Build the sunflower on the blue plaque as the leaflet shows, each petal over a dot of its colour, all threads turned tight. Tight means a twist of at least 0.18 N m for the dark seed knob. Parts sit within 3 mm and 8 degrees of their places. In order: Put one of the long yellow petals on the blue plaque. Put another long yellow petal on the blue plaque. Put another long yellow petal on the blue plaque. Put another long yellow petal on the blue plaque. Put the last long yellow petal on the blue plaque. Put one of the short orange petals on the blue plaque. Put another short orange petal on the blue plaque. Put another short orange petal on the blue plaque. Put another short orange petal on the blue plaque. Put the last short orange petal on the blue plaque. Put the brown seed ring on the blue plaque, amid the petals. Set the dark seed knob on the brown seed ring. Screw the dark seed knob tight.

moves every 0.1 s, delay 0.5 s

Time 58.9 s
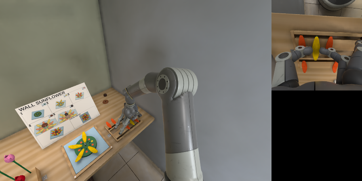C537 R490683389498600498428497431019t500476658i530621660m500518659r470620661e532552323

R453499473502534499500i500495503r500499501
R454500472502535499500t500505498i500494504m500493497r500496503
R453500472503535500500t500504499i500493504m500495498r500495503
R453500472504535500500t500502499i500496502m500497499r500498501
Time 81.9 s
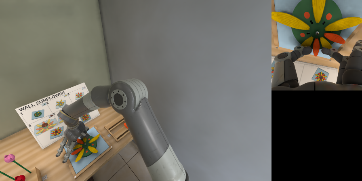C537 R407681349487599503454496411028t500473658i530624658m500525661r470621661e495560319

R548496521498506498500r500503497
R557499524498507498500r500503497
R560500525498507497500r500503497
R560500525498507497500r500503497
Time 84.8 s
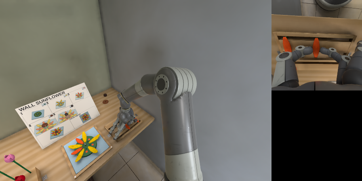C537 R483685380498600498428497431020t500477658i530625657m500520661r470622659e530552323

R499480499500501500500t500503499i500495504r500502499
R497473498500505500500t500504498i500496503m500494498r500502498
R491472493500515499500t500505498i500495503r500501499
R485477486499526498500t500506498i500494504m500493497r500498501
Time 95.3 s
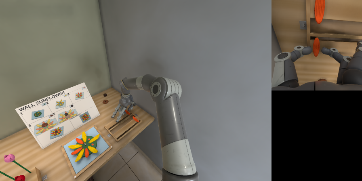C537 R481684416498600498429497429028t500473658i530625657m500525660r470623658e531572342

R500497500t500501498i500497502m500495497r500499500
R500491500i500495504r500498501
R499482500t500503498i500495504m500494497r500498501
R498475498500501500500t500504499r500501500
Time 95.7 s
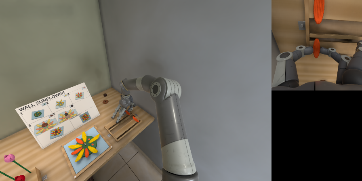C537 R481685416498600498429497430018t500478658i530625657m500519661r470623658e530573342

R491473491501504500500i500496503m500494498r500502498
R481476481501508500500t500505498i500496503m500493497r500501499
R470484470501513499500t500506498i500496504m500492497r500497502
R462492463502517499500t500506497i500496503r500494504
R457497459503519500500t500507497i500494505m500491496r500494505
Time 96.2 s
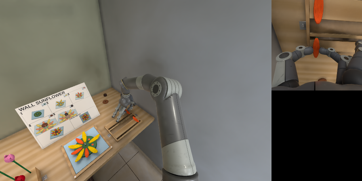C537 R481681415498600498429497430016t500478657i530621660m500517659r470617663e531571341

R457498457503520500500t500507497i500492505m500490496r500492505
R457499457502520501500t500508496i500492505m500489495r500492505
R457500457502520501500t500507497i500492505m500491496r500495503
R457500457502520501500t500505498i500492505m500493497r500492504
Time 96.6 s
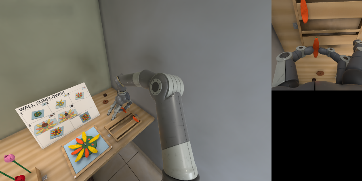C537 R473671408498600500421499439014t500478658i530617663m500515659r470618663e527563334

R457500457503519501500t500504498i500492505m500495498r500492504
R456500457503519501500t500503498i500495502m500496498r500494503
R458501459502519502500t500502499i500501499m500497499r500501500
R463504464502517502500t500501499i500507496m500498499r500506497
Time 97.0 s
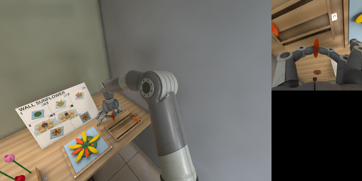C537 R454671389499600505406501466012t500480658i530608669m500515660r470608670e517555324

R472508471502514501500i500510494r500509495
R482512482501508501500i500511494m500498499r500510494
R492514492500503501500i500510494m500499499r500510494
R498511498500501501500i500508494r500508494
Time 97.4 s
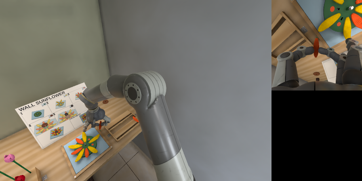C537 R435671370500600509400500495012t500480658i530599674m500515660r470600674e505552315

R500507500i500505496r500506495
R500503500t500501500i500505496r500506495
R501502500i500503498m500497499r500507494
R500501500t500501499i500499500m500497498r500506495
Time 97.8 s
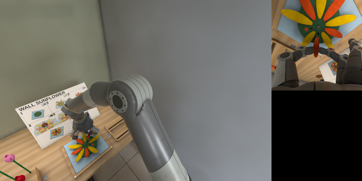C537 R422674358501599512401499516013t500479658i530609669m500515661r470609669e496553310

Rt500502499r500502498
Ri500498502
Ri500498502m500496499r500502498
Rt500503498i500495504m500495498r500502499
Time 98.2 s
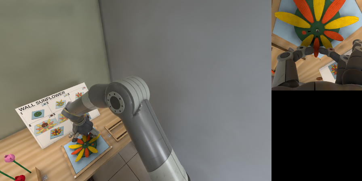C537 R421678357500599512401498517013t500480658i530617663m500516660r470614666e495554311

Ri500497502r500501499
Ri500497502m500496498
R500501500t500503499i500498501
R500502500r500498502
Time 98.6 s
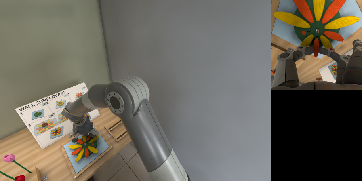C537 R421678357500599512401498517013t500479658i530617663m500516660r470616665e495554311

R500502501t500502499m500497498r500497502
R500502500i500501499r500499501
R500502500i500502498m500497499r500502499
R500503500i500503498r500502498
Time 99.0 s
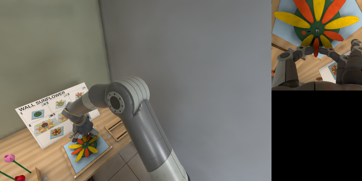C537 R421678357500599512401498517013t500479658i530613666m500516660r470616664e495554311

R500503500r500503497
R500502500
R501502500r500506495
R501503500i500501499r500507494
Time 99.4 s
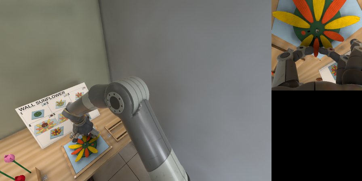C537 R421679357500599512401498517013t500479658i530611667m500516660r470614666e494555311

R500503500t500501499i500502498m500498498
R500502500i500503498r500507494
Ri500504497m500498499r500508494
Rt500502499i500502499m500496498r500507494
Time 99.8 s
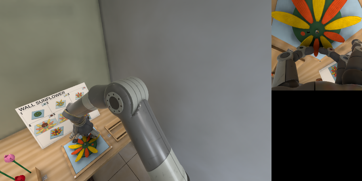C537 R421680357500599512401498517013t500479658i530615665m500516661r470613667e494555312

Rt500504499i500496503m500494498r500503497
Ri500492506m500494497r500499501
Rt500503499i500495504m500496498
Rt500501499i500502499m500499499r500502498
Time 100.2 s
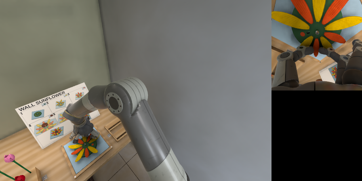C537 R421681357500599512401498517013t500479658i530616663m500516660r470614666e494555312

Rt500499499i500506496m500501500r500503498
Rt500497499m500503500
Rt500496500i500502498m500504500
Rt500494500i500503497m500508500r500505496
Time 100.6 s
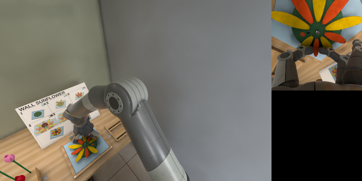C537 R421681357500599512401498517013t500479659i530615665m500515660r470615666e494555312

Ri500505496r500507494
Rt500497500i500505496r500506495
Rt500499500i500505496r500505496
Ri500505496r500505496
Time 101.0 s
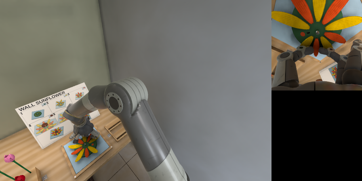C537 R421681357500599512401498517014t500479658i530618663m500516660r470615666e494555312

Ri500504496r500504496
hold
R500499500i500504497r500503497
R500495500i500505496r500503497
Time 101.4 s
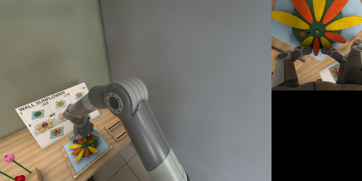C537 R421681357500599512401498517027t500473658i530619662m500524660r470619662e494555312

R500490500499499500500i500503497
R501484501
R504480502500499500500i500501499r500503497
R515483507500495500500
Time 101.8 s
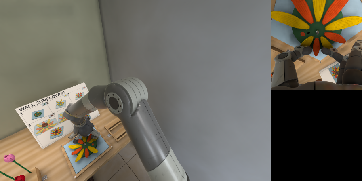C537 R421681357500599512401498517028t500473658i530621660m500524660r470621660e494555312

R528489514498491499500r500503497
R542495522497487498500r500503497
R551499526497483498500i500502498r500503497
R554500527497482499500r500506494
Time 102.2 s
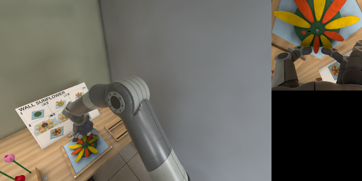C537 R422677357500599512401498516028t500473658i530623659m500524660r470620661e495554311

R555500528497482499500
R555500529498482499500e534498511
R555500528498481499500
R556500528497481499500
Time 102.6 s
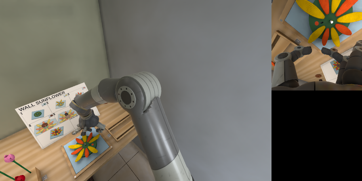C537 R433672363500600510400499503028t500473658i530624658m500524660r470618662e504550312

R555501528497482499500
R554504528498482499500
R554508527498482500500
R548513524498484500500
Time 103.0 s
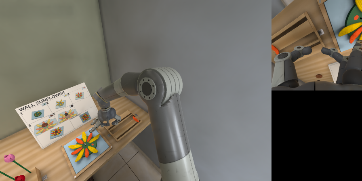C537 R454672374499600506402500478028t500473658i530623659m500524660r470619662e519548316

R539517520498487500500
R524518513499491500500
R512516507500496499500
R504512502
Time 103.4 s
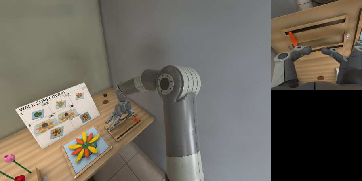C537 R481673388498600502415499448028t500473658i530623659m500524660r470619662e533550320

R500507500
R500504499500500500500
R500502499
R500501500
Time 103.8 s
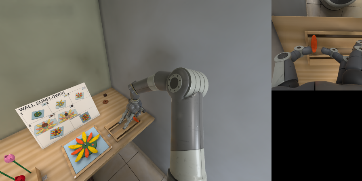C537 R498679396497600498427497432028t500473658i530623659m500524660r470619662e542555327

hold
hold
R500503500500499500500t500504500i500502498m500496500
R499506500t500505500m500495500
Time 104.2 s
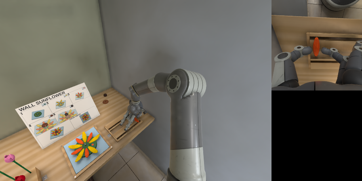C537 R500683397498600498428497431028t500473658i530623659m500524660r470619662e542557329

R500506500t500505500m500495500
R500503500t500504500m500495500
Rt500503500m500496500
R500499499t500500499i500502498m500496498r500505495
R500496499t500500498i500500499m500496497r500504497
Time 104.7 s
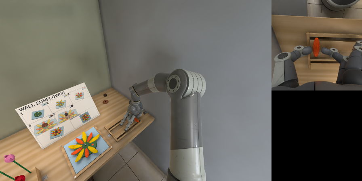C537 R500684397498600498428497431027t500474658i530623659m500524660r470619662e542557329

R500491500t500502498i500499500m500494497r500503498
R500483500t500503499r500501499
R498476498500502500500t500504499i500501499r500499501
R489474491500510499500t500505498i500502498m500495498r500499501
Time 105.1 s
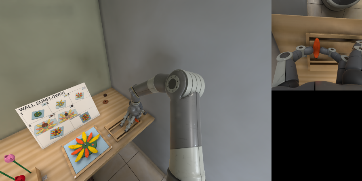C537 R499686397498600498428497430018t500478658i530622659m500519661r470619662e542558330

R479476485500519498500t500505498i500502498m500494498r500499500
R469484477501528498500t500505498i500502498m500493498r500498501
R463491471501535498500t500506498i500502498m500492497r500498502
R461496469501537497500t500507497i500502498m500491496r500493505
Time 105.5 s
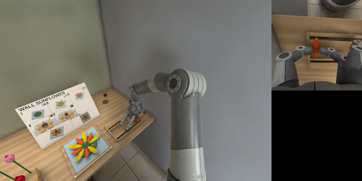C537 R499681396498600498428497430015t500478657i530617664m500516659r470620661e542556328

R461499469501537497500i500502499m500490495r500492506
R461500470502537498500t500507497i500501499m500489495r500492505
R462500470502537498500t500506497i500499500m500491496r500492505
R462500470502536498500t500504498i500498502m500494498r500493504
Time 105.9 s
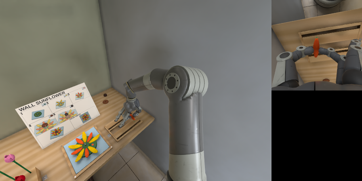C537 R493672392499600499415499447014t500479657i530613666m500516659r470618663e536549320

R461500470503536499500t500503498i500493504m500496498r500492504
R462500470503537499500t500502499m500497499r500495502
R462500469503537499500i500497501m500498499r500499500
R460500469504537499500t500501499i500501499r500506497
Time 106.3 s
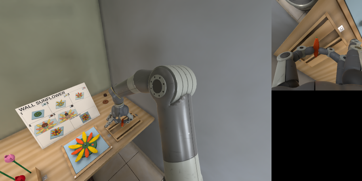C537 R474671376504600501400504508012t500480658i530612668m500515660r470610669e523546313

R460500469504537499500i500506496m500499499r500509495
R463504471504535499500i500508495r500511494
R468509475504531499500i500509494r500510494
R478512483503521500500i500508495r500508495
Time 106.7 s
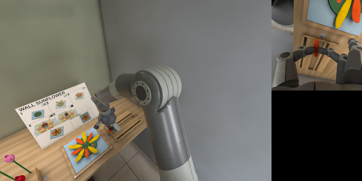C537 R457671363507600502420504560012t500480658i530605671m500515660r470601673e512545308

R489513491502511500500i500505497m500498499
R497511498t500502499i500501500m500497499r500504497
R499507500i500499500r500502498
R500504500i500501499r500500499
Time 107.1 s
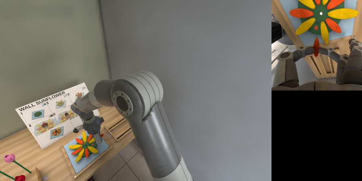C537 R440672350511599503465501594013t500480658i530609668m500516660r470609669e500546302

R501502500i500502499
R501501500
R500501500
Ri500501499
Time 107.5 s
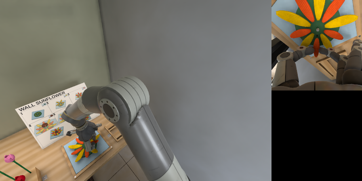C537 R434677345512599504486498599013t500480658i530617663m500516660r470617663e493549301

Ri500499501r500506495
Rt500501499r500507495
Ri500499500
Rt500501500i500502498r500506495
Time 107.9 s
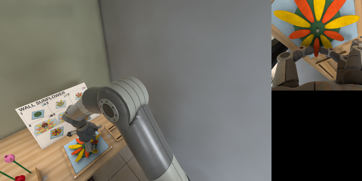C537 R434678345512599504485498599013t500480658i530616664m500516661r470612667e493550302

R500500500500500499500
R500501500500500497500i500499501
R499502500500500497500
R499502500i500497502
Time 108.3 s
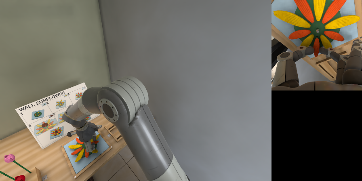C537 R433678345512599504485498599013t500480658i530617664m500516661r470613667e493550302

R501502500i500499500r500505496
R501502500i500502498
R500503500m500498498r500506495
R500503500i500503498
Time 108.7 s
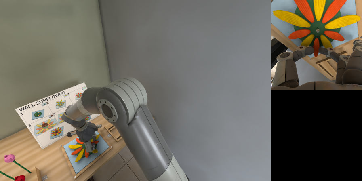C537 R433679345514599504485498599013t500479658i530618663m500516661r470615665e492550302

R501503500i500503498m500498499
R501503500t500503499i500501499m500497499
R500502500t500504498i500496503m500495498r500501499
R500502500t500503498i500492506r500499501
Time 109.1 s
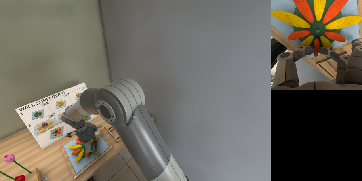C537 R433680345515599504485498599013t500479658i530615664m500516661r470617664e491551302

Rm500495498r500498502
Rt500502499i500493505m500496498
Ri500496502
Ri500499501
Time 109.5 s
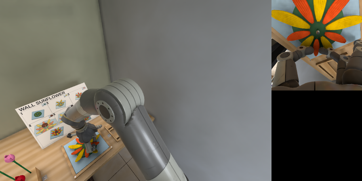C537 R433681345515599504485498599014t500479658i530619662m500516660r470618663e490552303

Ri500502499r500501499
Ri500503498m500497498
R501499499i500502498
R501500499500501500500i500503498m500497499r500499500
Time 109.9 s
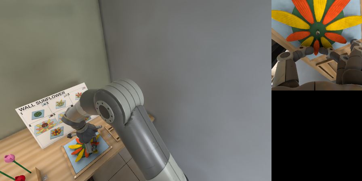C537 R433682345515599504485498599013t500480658i530611668m500516661r470616665e490552303

hold
R500501501i500501500r500497502
R500501502i500499501
R501501501i500499500
R502501500i500502498
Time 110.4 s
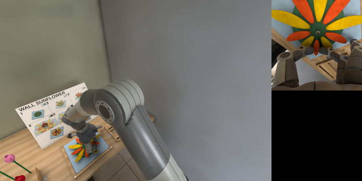C537 R434681345515599504485498599013t500480658i530611667m500516660r470616664e490552303

R502500500501500498500t500501499i500502498r500501499
R502499500501500495500r500502498
R500498499501500491500i500502499r500503498
R498497499502500487500i500502499r500503498
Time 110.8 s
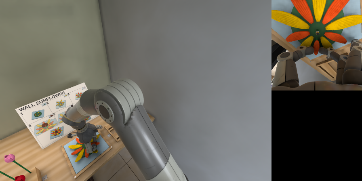C537 R434682345515599504486498599013t500480658i530613666m500516661r470613666e490552303

R497497499502500484500i500502499
R496498500502500484500
R497501500502499488500
R499503500501499493500i500501499e489512502
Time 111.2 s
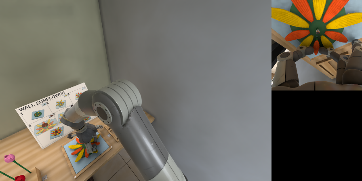C537 R435682345520598505486498599013t500479658i530615665m500516661r470614665e489553303

R500502500
hold
Ri500499501r500499500
hold
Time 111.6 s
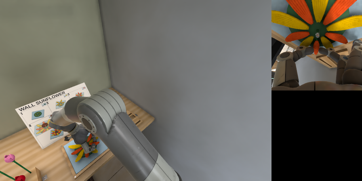C537 R434680345541591507485498599013t500479658i530617663m500516661r470616664e478560302

R500500500
Rt500501500i500499500m500499500r500501500
Rt500499500i500501499m500501500
Rt500498500m500502500
